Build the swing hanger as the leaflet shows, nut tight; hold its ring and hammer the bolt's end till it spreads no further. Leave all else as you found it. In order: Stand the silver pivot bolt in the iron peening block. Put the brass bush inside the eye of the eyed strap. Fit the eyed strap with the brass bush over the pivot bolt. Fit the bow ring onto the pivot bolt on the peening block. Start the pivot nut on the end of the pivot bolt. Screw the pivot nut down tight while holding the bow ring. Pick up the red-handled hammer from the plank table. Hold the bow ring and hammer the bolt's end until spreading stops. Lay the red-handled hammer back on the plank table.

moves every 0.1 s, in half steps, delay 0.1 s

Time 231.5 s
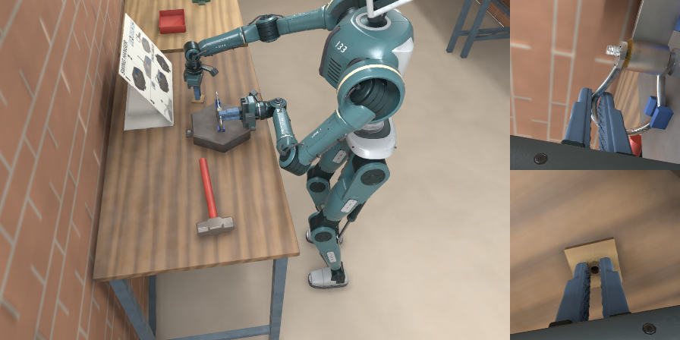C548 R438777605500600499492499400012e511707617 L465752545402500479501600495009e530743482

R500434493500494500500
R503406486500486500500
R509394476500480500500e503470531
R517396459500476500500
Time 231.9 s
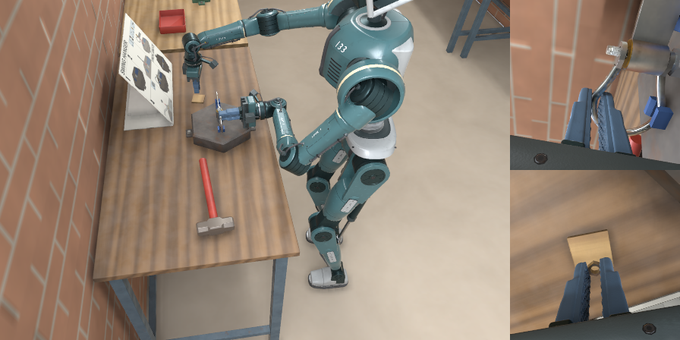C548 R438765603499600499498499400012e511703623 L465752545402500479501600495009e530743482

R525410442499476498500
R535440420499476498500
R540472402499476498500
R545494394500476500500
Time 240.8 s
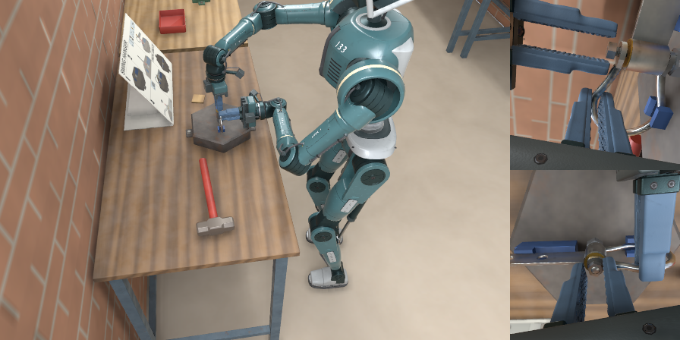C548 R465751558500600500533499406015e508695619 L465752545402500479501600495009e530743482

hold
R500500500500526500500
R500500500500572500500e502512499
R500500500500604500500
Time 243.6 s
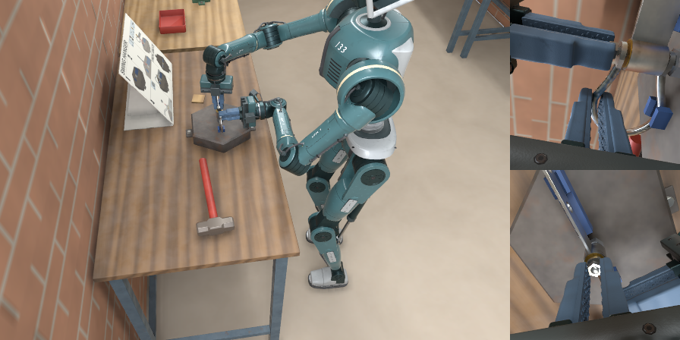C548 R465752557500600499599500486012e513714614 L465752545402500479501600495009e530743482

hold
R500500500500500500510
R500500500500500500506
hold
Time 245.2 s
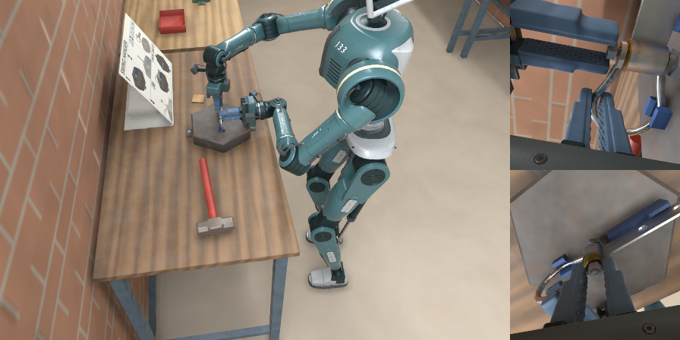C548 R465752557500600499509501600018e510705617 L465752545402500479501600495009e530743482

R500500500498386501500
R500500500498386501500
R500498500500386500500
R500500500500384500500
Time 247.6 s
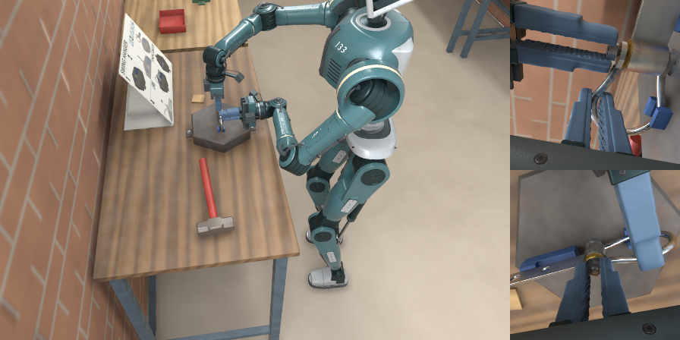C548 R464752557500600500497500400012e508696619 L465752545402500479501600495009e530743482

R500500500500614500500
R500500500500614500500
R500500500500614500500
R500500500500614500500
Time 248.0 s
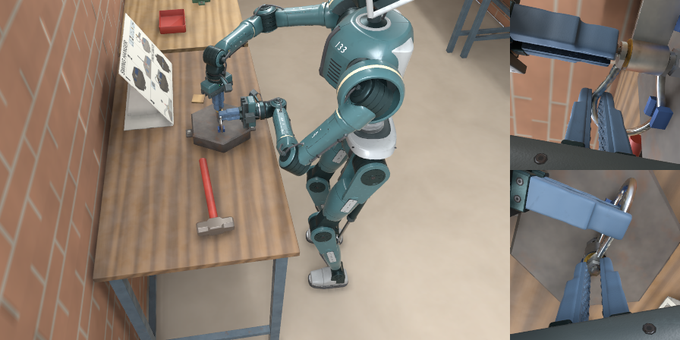C548 R465752558500600499422500437012e509698619 L465752545402500479501600495009e530743482

R500500500502614499500
R500500500502616499500
R500500500500616500500
R500500500500614500500
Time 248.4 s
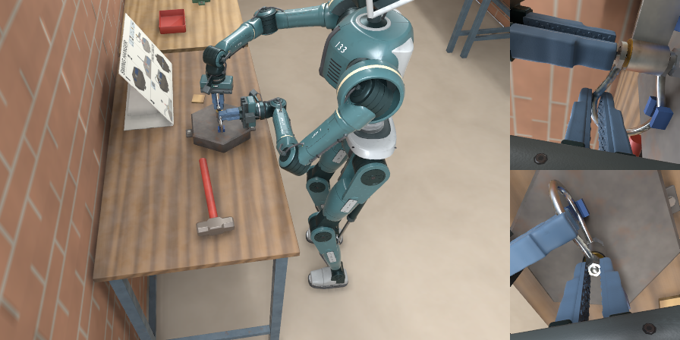C548 R465752558501600500402501519012e509700618 L465752545402500479501600495009e530743482

R500500500500614500500e504520495
R500500500502616499500
R500500500502614499500
R500500500500614500500
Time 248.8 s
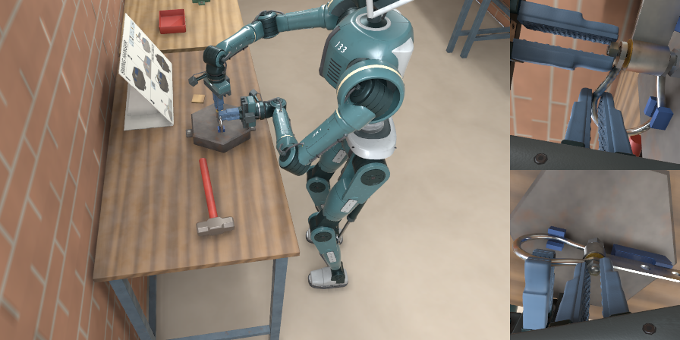C548 R465752557501600499452501588012e510704618 L465752545402500479501600495009e530743482

R500500500500616500500
R500500500502616499500
R500500500502614499500
R500500500502614499500
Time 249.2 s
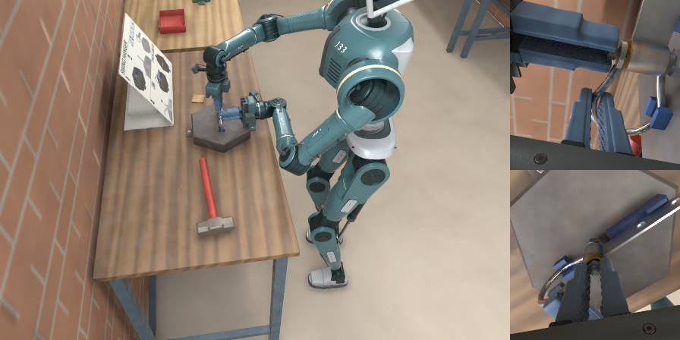C548 R465752557500600499526501597012e511707617 L465752545402500479501600495009e530743482

R498500501502616499500
R498500501502614499500
R500500500500616500500
R501502502501606502500
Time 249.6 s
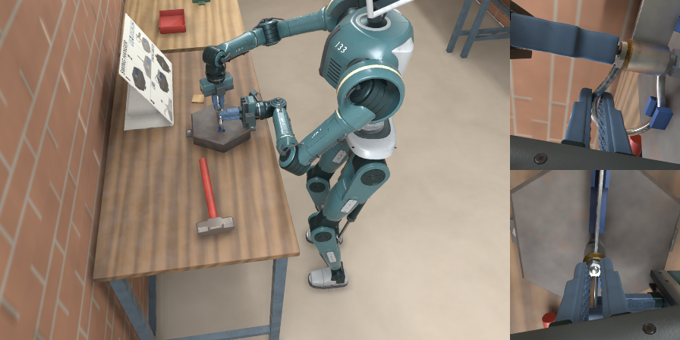C548 R465752557501600499595499532012e512711615 L465752545402500479501600495009e530743482

R501500502502566499500
R500500500502524499500
hold
hold
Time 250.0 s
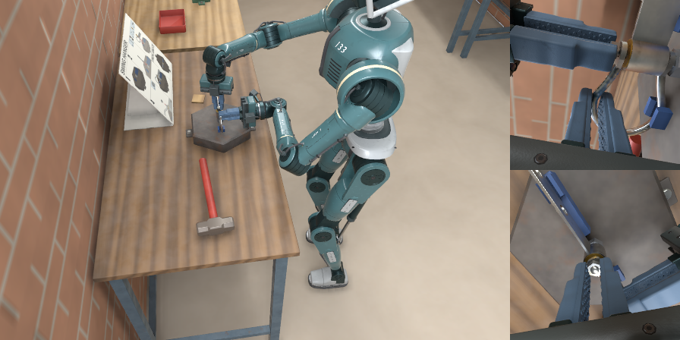C548 R465752557501600499598499481012e513713614 L465752545402500479501600495009e530743482

R500500500500500500510
R500500500500500500506
hold
hold
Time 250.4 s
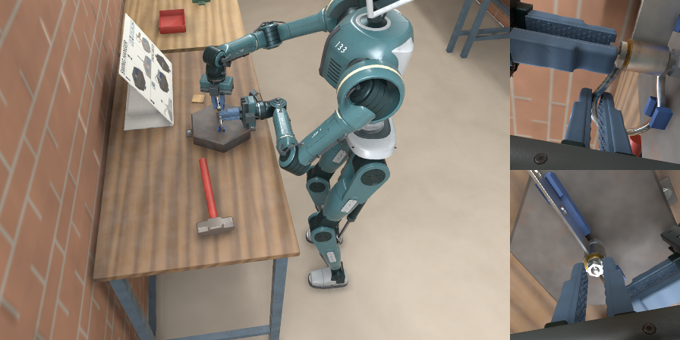C548 R465752557500600499598499481018e512713614 L465752545402500479501600495009e530743482

R500500500500492500500
R500500500500450500500e501498502
R500498500498408501500
R500498500498390501500
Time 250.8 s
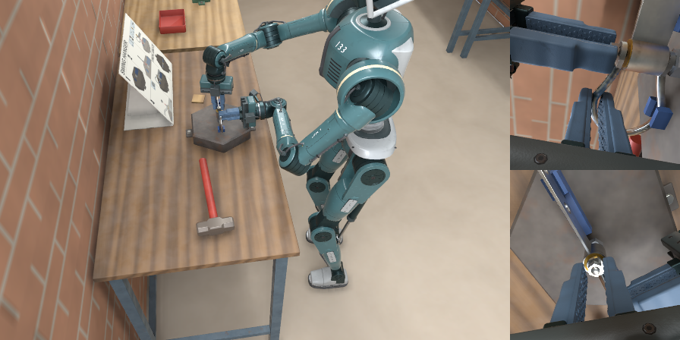C548 R465752557500600500600500497018e512713614 L465752545402500479501600495009e530743482

R500498500500386500500
R500500500500384500500
R500500500500384500500
R500500500498384501500
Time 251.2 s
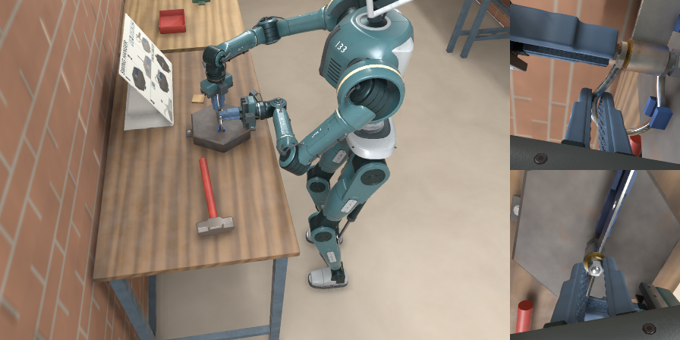C548 R465752557501600499568500573018e511708616 L465752545402500479501600495009e530743482

R500500500498386501500
R500500500498386501500
R500500500500386500500
R500498500500384500500
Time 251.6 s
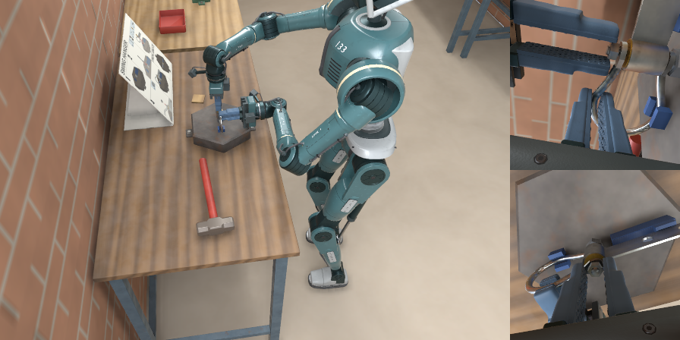C548 R464752557500600499487501599018e510705618 L465752545402500479501600495009e530743482

R500498500500386500500e499492503
R500500500498386501500
R500500500498386501500
R500500500500386500500
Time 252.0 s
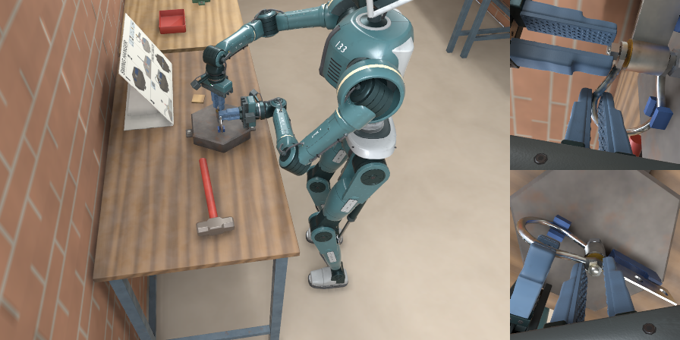C548 R465752557500600499416501554018e510702618 L465752545402500479501600495009e530743482

R500500500500386500500
R500500500498386501500
R500500500498384501500
R500500500500386500500
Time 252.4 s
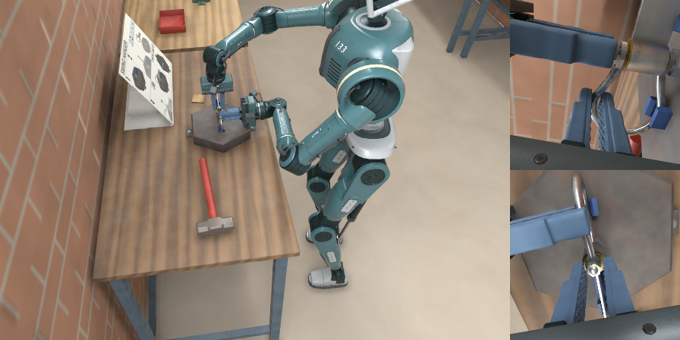C548 R464752557500600499405500470018e509699619 L465752545402500479501600495009e530743482

R500500500500386500500
R502500499500384500500
R500502500500384500500
R500502500498386501500e500502500
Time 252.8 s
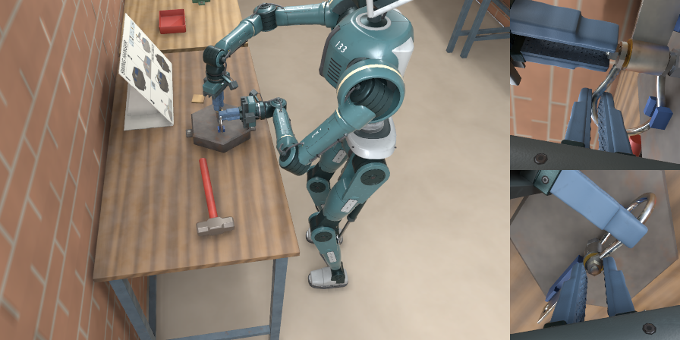C548 R465752557500600499462500408018e508696619 L465752545402500479501600495009e530743482

R502502499500394500500
R501502502500434500500
R500502500500476500482
hold
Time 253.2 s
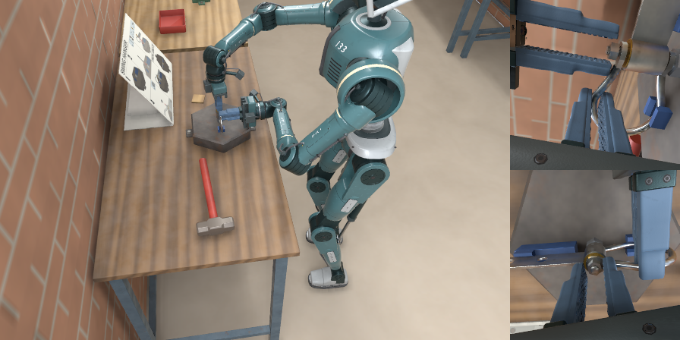C548 R464752557500600499532499405018e508696619 L466752545402500479501600495009e530743482

hold
hold
R500500500500508500500
R500500500500548500500
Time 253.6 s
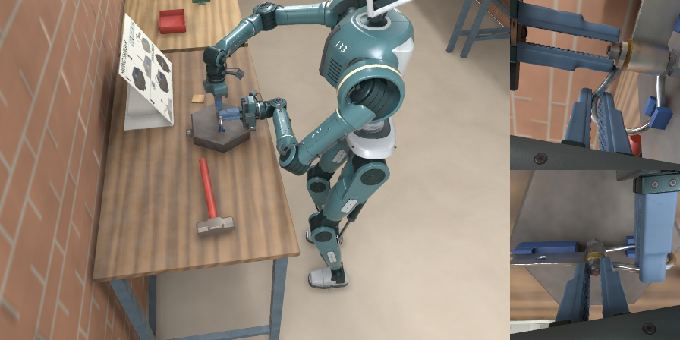C548 R465752558500600499533499406012e508696619 L465752545402500479501600495009e530743482

R500500500500592500500
R500500500500612500500
R500500500500614500500
R500500500500616500500
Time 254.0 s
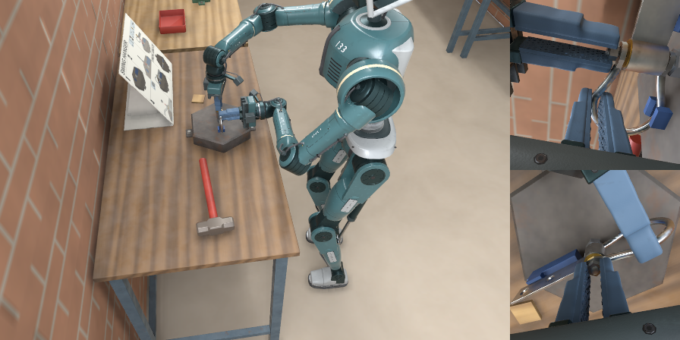C548 R465752558500600499477499403012e509697619 L465752545402500479501600495009e530743482

R500500500502616499500
R500500500502614499500
R500500500500614500500
R500500500500614500500
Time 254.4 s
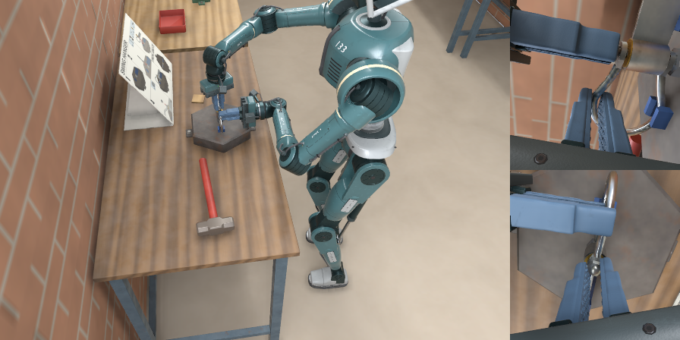C548 R465752557501600500410500456012e509699619 L465752545402500479501600495009e530743482

R500500500500614500500
R500500500502616499500
R500500500502616499500
R500500500502614499500
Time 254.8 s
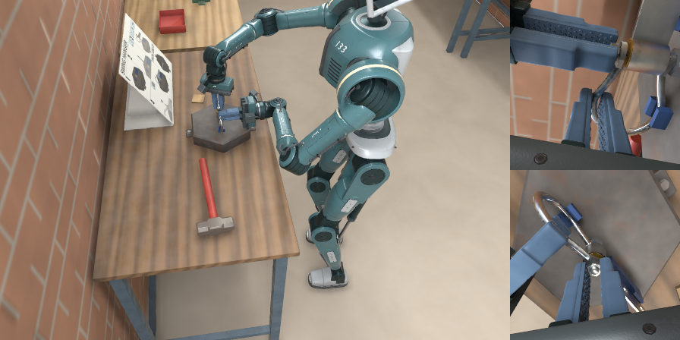C548 R465752557500600499404501530012e510702618 L465752545402500479501600495009e530743482

R500500500500614500500
R498500501500616500500
R497500499503616501500
R498500501503616501500
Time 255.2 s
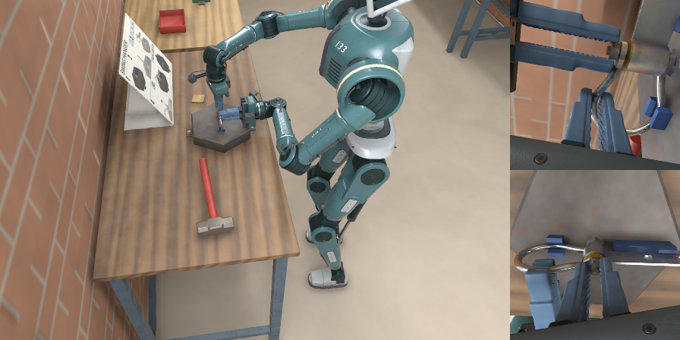C548 R465752557501600499471501596012e510704618 L465752545402500479501600495009e530743482

R498500501500614500500
R498500501500616500500
R498500501503616501500e505522490
R500500500503616501500
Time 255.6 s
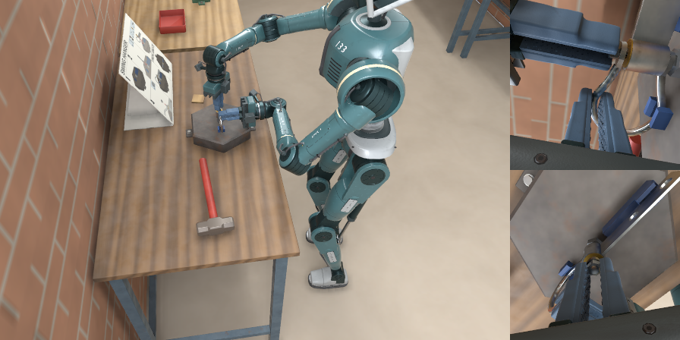C548 R465752558501600498555501583012e511707617 L465752545402500479501600496009e530743482

R500500500502616499500
R500500500502614499500
R500500500500606500500
R500500500500566500500
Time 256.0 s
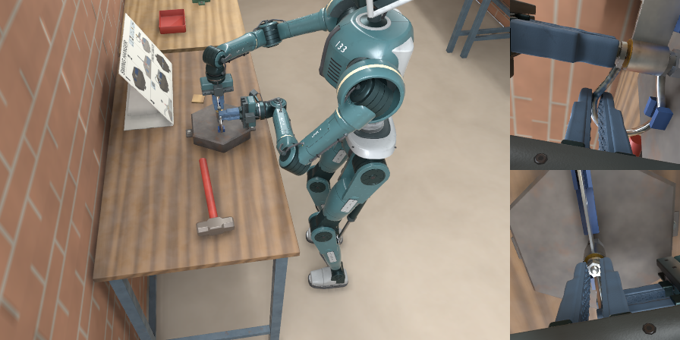C548 R465752557501600499599499511012e512712614 L465752545402500479501600495009e530743482

R500500500500522500500
R500500500500504500500
hold
R500500500500500500510
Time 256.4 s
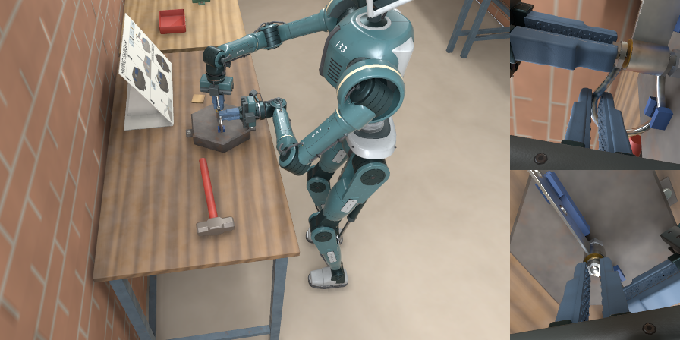C548 R465752557501600499598499482012e513713614 L465752545402500479501600495009e530743482

R500500500500500500506
hold
hold
R500500500500492500500
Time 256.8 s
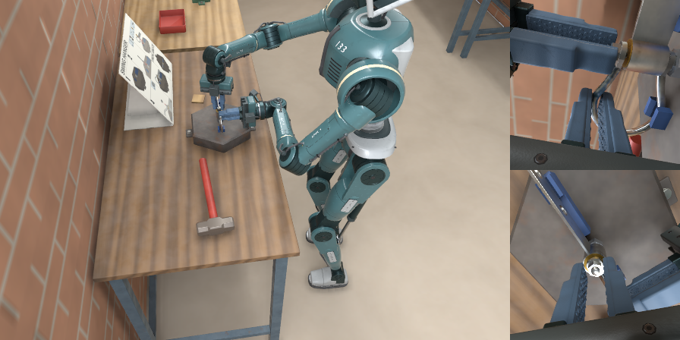C548 R465752557501600499598499481018e513713614 L465752545402500479501600495009e530743482

R500498500500452500500
R500498500500412500500
R500498500498394501500
R500498500498392501500
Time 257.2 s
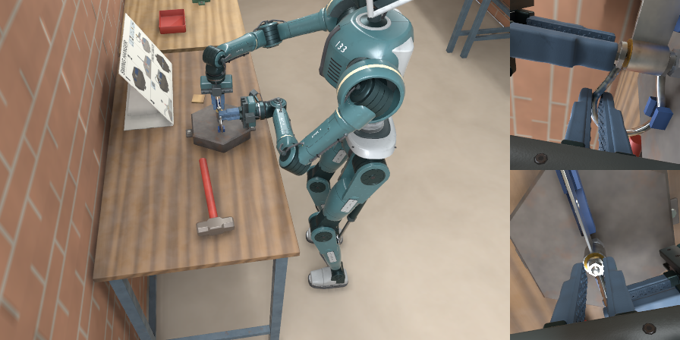C548 R465752557501600499600499507018e512711615 L465752545402500479501600495009e530743482

R500498500498392501500
R500500500500390500500
R500500500500390500500
R500500500498390501500
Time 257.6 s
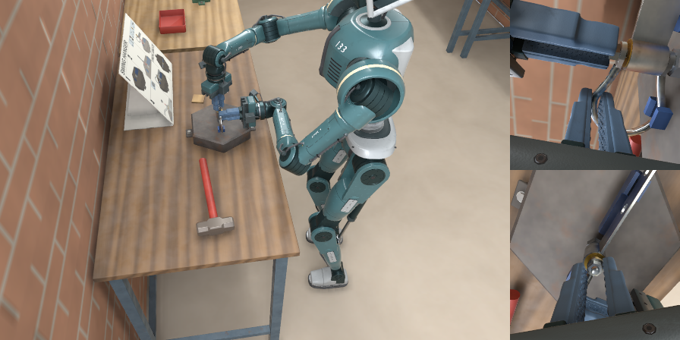C548 R465752557501600499555500584018e511707616 L465752545402500479501600495009e530743482

R500500500498390501500
R501500502500390500500e498490504
R500500500498390501500
R500500500498390501500
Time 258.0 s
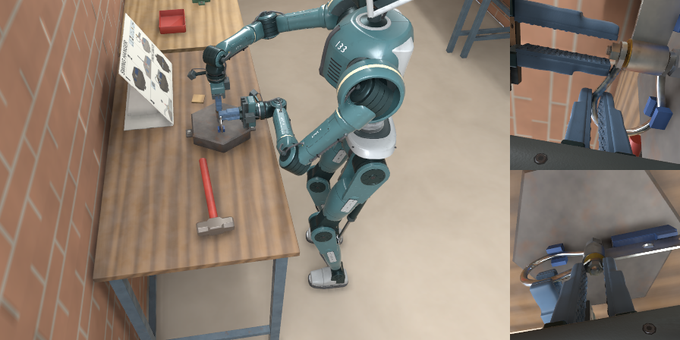C548 R465752558501600500474501597018e510704618 L465752545402500479501600495009e530743482

R500498500500390500500
R500500500500390500500
R500500500498390501500
R500500500498390501500
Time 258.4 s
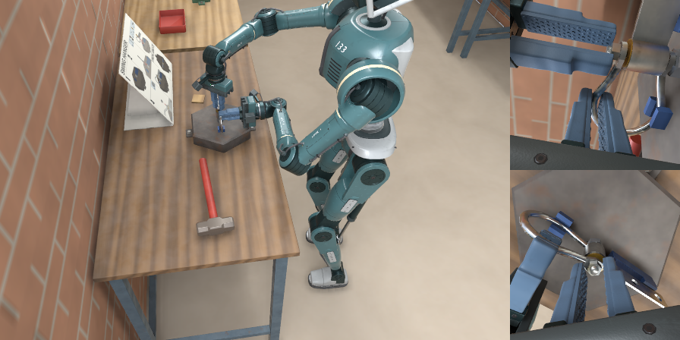C548 R464752557501600500411501546018e509701618 L465752545402500479501600495009e530743482

R500500500498390501500
R500500500500390500500
R500502500500390500500
R500502500500398500500e500500500
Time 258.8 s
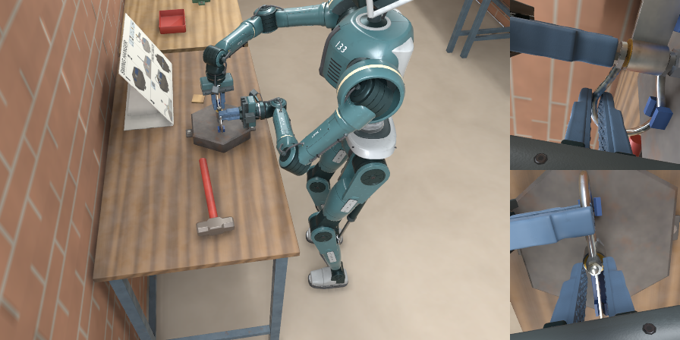C548 R465752558500600499407500464018e509698619 L465752545402500479501600495009e530743482

R500500500500436500500
R502500499500478500482
hold
hold
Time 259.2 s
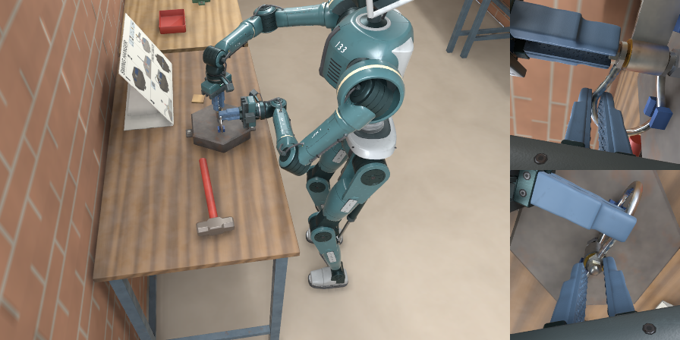C548 R465752558500600500435500424015e509698619 L465752545402500479501600495009e530743482

hold
R500500500500508500500
R500500500500546500500
R500500500500588500500
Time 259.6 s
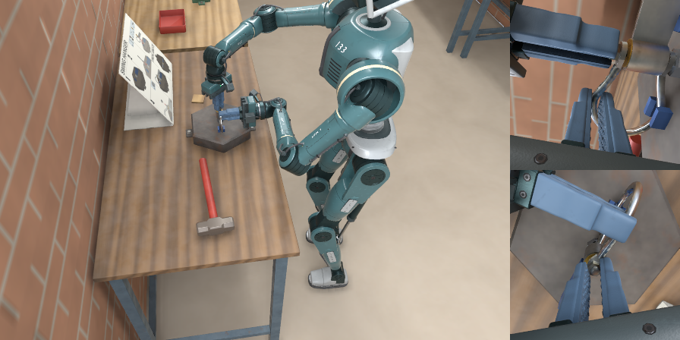C548 R465752557500600500433500425012e509698619 L465752545402500479501600495009e530743482

R500500500500606500500
R500500500500610500500
R500500500502610499500
R500500500502610499500
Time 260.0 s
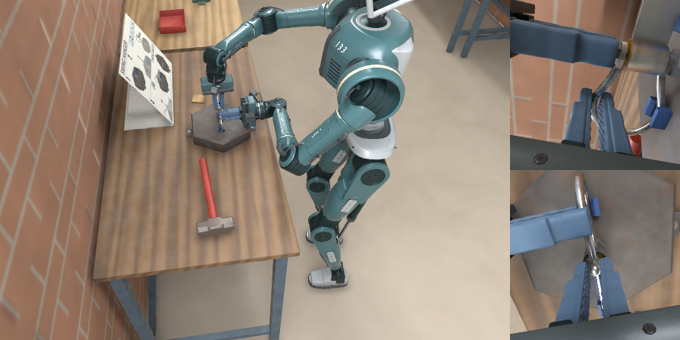C548 R465752557500600499401500490012e509700619 L465752545402500479501600495009e530743482

R500500500500610500500
R500500500500610500500
R500500500500610500500
R500500500502610499500
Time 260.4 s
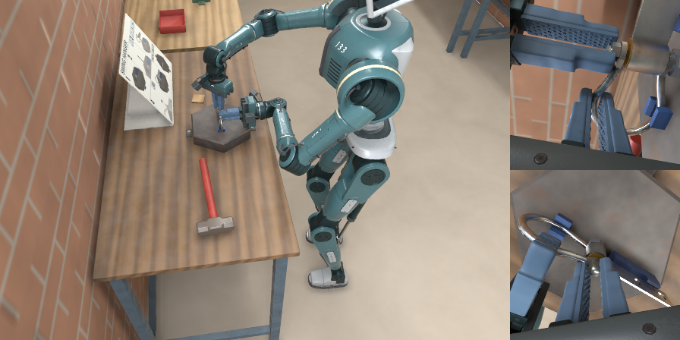C548 R465752557500600499426501567012e510702618 L465752545402500479501600495009e530743482

R498500501502610499500
R498500501502610499500
R498500501503610501500
R500500500503610501500
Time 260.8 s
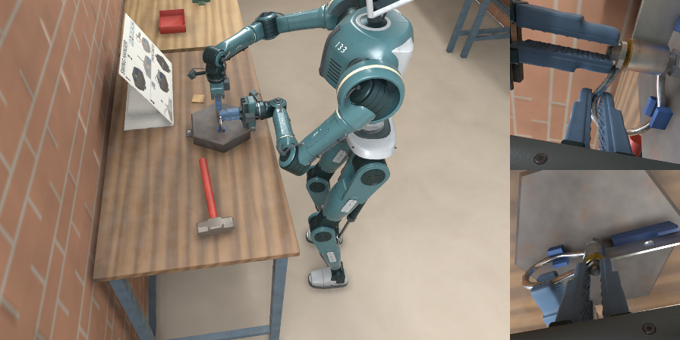C548 R465752557501600499499501600012e510705617 L465752545402500479501600495009e530743482

R500500500500610500500
R500500500500610500500e506522491
R500500500502610499500
R500500500502608499500
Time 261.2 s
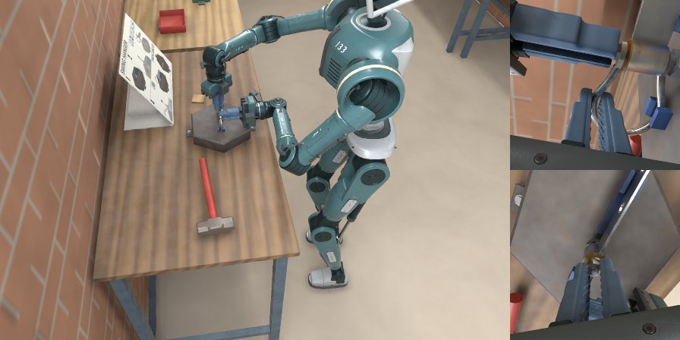C548 R465752557501600499574500567012e511709616 L465752545402500479501600495009e530743482

R500500500502608499500
R500500500500602500500
R500500500500564500500
R500500500500522500500
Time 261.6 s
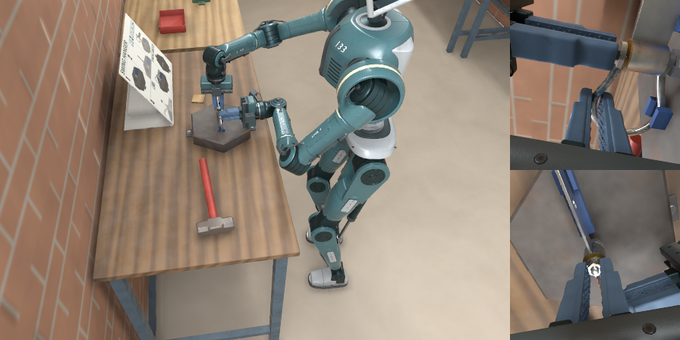C548 R465752557500600499600499493012e513713614 L465752545402500479501600495009e530743482

hold
hold
R498500501500500500510
R498500501500500500506
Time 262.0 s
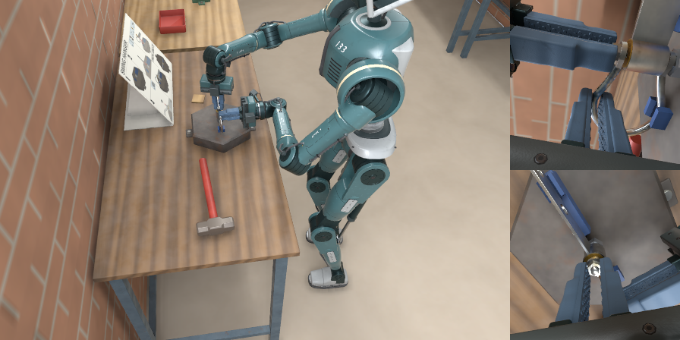C548 R465752557500600499599499484012e513713614 L465752545402500479501600495009e530743482

R500500500
hold
R500500500500476500500
R500498500500432500500
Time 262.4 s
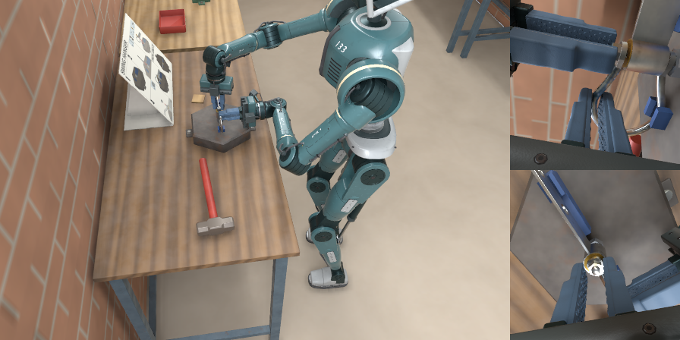C548 R465752557500600499599499486018e513713614 L465752545402500479501600495009e530743482

R500498500500400500500
R500498500500390500500
R502500499498390501500
R500500500498390501500
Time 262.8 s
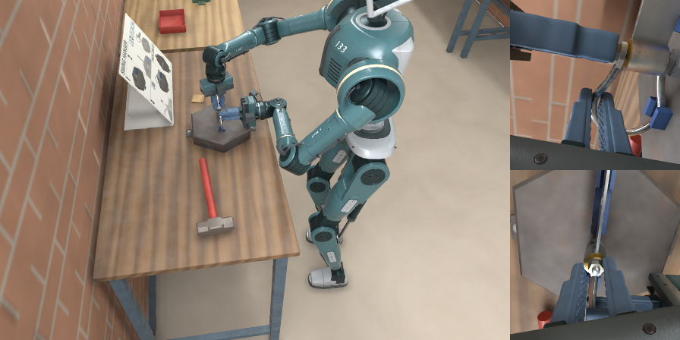C548 R464752557501600500583500556018e511709616 L465752545402500479501600495009e530743482

R500500500500390500500
R500498500500390500500
R500500500498390501500
R503500501498390501500e499494506
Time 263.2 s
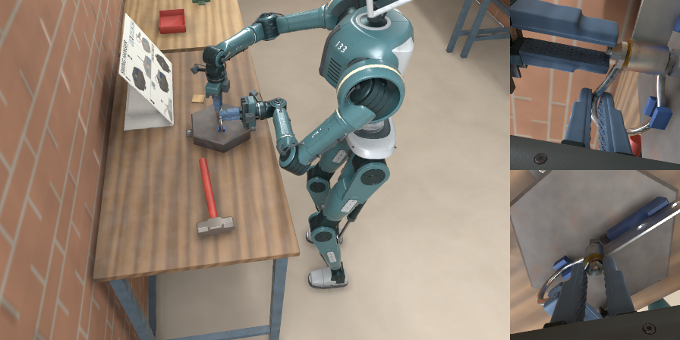C548 R464752557500600500514500599018e510705617 L465752545402500479501600495009e530743482

R500500500500390500500
R500500500500390500500
R500498500498390501500
R500500500498390501500
